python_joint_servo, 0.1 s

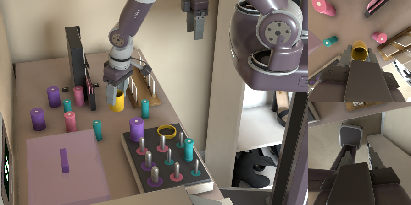R joints -20 -9 31 133 0 26 0, 258 -115 1021, -1 0 -100, 34 -94 0, 56. L joints -14 39 36 76 4 21 -17, 501 71 875, 13 -6 -99, -46 -89 -1, 47. Torso joints 762. Base. Camera 311 1203 1616, 5 -83 -56, -100 -6 0
right.servo_j([-0.357, -0.160, 0.549, 2.315, 0.005, 0.449, 0.003])
right.gripper.move(0.056)
left.servo_j([-0.250, 0.678, 0.631, 1.324, 0.070, 0.369, -0.292])
left.gripper.move(0.047)
torso.move(0.762)
base.move(0.000, 0.000, 0.000)

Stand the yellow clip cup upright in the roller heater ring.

right.servo_j([-0.358, -0.160, 0.549, 2.314, 0.003, 0.448, 0.005])
left.servo_j([-0.254, 0.529, 0.724, 1.506, 0.059, 0.251, -0.184])
left.gripper.move(0.043)
